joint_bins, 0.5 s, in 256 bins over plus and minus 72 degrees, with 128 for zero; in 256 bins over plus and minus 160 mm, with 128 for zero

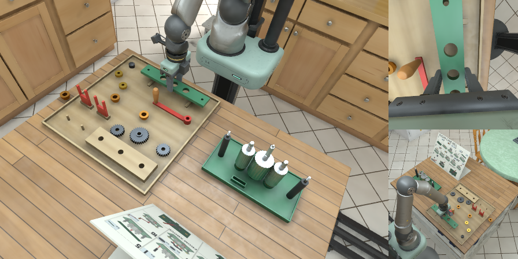R joints -9 15 -16 140 9 27 75, 359 -36 56, -1 0 -100, -100 0 1, 46. Torso joints 536. Base. Camera 924 331 718, -54 -25 -81, -54 84 10

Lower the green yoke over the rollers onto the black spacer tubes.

109 111 131 113 116 159 161 83 128 128 128 128
